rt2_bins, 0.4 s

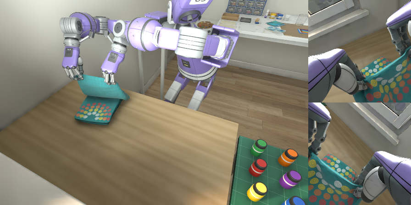R 581 -255 955, -6 1 -100, 85 52 -4, 2, tips 13 28 123, 21 44 123, 4 47 125, -13 47 122. L 515 -133 955, 3 -20 -98, -95 -32 4, 2, tips 18 -34 125, 21 -51 126, 6 -51 125, -13 -47 122. Base. Camera 897 420 1404, -58 -45 -67, -61 79 -1

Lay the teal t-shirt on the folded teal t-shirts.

0 141 135 113 126 133 128 255 128 128 128 128 128 128 128 128 128 128 128 128 142 135 113 126 131 128 255 128 128 128 128 128 128 128 128 128 128 128 128 128 128 128
